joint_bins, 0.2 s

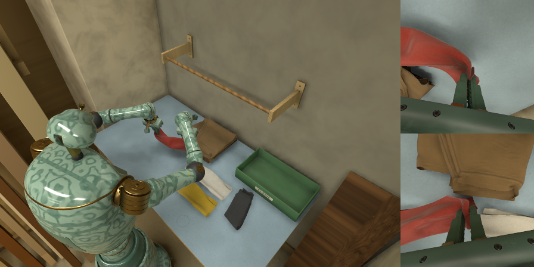R joints 68 21 -52 81 91 -123 -100, 595 -155 143, 24 1 -97, 9 -100 1, 11. L joints 81 15 -75 79 97 -113 -78, 574 68 143, 24 3 -97, -9 100 1, 4. Torso joints 350. Base. Camera -227 -674 1158, 62 34 -70, 46 -89 -2

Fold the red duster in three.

128 128 128 128 128 128 128 14 128 127 128 127 128 128 128 13 128 128 127 128
